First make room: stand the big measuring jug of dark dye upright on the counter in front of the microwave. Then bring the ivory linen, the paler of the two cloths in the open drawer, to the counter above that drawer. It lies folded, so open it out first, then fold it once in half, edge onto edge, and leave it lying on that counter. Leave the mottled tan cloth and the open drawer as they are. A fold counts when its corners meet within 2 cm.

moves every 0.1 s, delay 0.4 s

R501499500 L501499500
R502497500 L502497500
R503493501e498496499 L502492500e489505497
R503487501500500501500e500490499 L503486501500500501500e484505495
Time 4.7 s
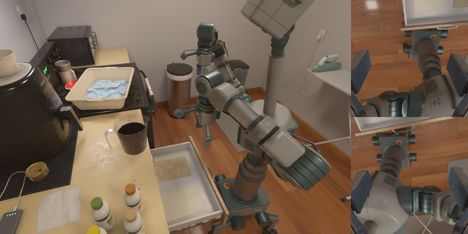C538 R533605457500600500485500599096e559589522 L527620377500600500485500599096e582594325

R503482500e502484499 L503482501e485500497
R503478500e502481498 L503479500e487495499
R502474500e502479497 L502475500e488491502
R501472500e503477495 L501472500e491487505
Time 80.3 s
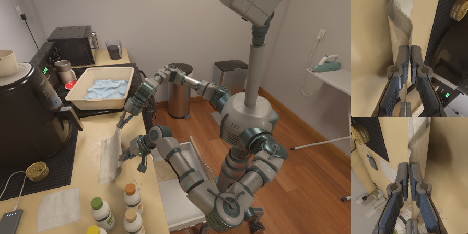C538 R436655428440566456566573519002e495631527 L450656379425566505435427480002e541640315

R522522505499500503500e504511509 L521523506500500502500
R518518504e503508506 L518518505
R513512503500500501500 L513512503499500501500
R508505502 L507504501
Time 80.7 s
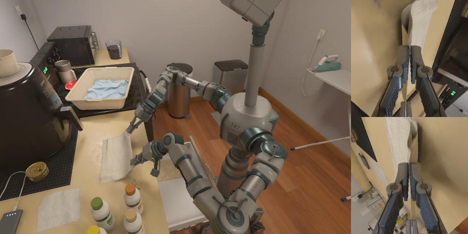C538 R446666431438564455564575519002e497636534 L460667382423563505437424482002e544646311

hold
L501499500
hold
hold
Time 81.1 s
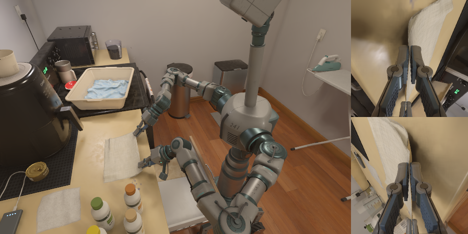C538 R452673433436562455562576518002e498639536 L465673383421562504439423482002e546650310

hold
R501498500500500501510 L501498500500500500505
R502498500500500501509 L502498500500500500509
R503498500500500500500
R503497500500500500506 L504497500500500500506
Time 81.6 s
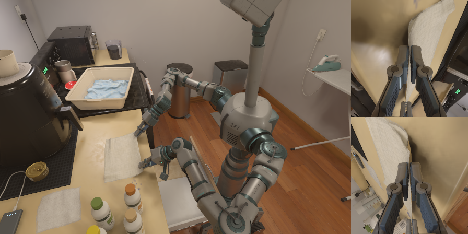C538 R452673433436563455562576518002e498639536 L465673383421562504439423482002e546650310

R506496501 L506496501
R510495502500500500509 L509495502500500500503
R515492503 L515493504
R520489505500500500507 L520489505500500500507
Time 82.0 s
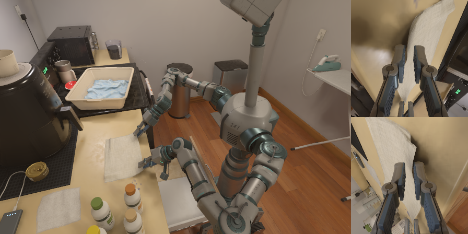C538 R452673433436562455562577518011e499639536 L466673383422562504438423482017e546650310

R527483507 L527483507
R532477508500500500509 L532477509500500500509
R536473509e509485508 L536473510e498493501
R536472509500500500506e510483507 L536473510501500500506e500480502
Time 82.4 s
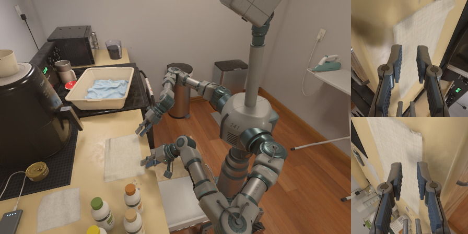C538 R458670435436562455562577518026e500638539 L472670385422562504438423482026e546648310

R530477507 L529477508
R522482505 L521482506
R511490502 L511491504
hold
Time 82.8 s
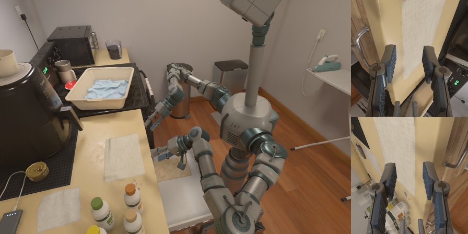C538 R472660439436562455561577518040e504632543 L486660389421561505439423482040e547642310

R501499499 L501499500
hold
hold
hold
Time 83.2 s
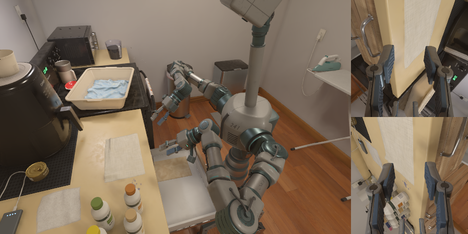C538 R478655440436562455562577518040e506630544 L492655391421562505439423482040e546637310

hold
hold
hold
hold
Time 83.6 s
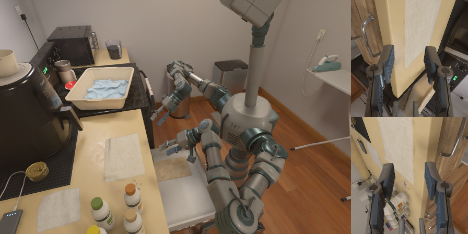C538 R478655440436562455562577518040e506630544 L492655391421562505439423482040e546637310

hold
hold
hold
hold
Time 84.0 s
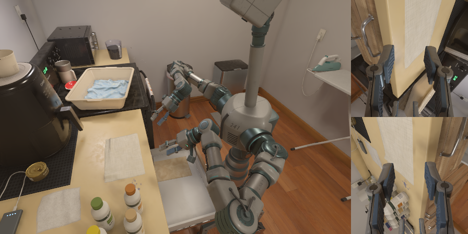C538 R478655440436562455562577518040e506630544 L492655391421562505439423482040e546637310

done
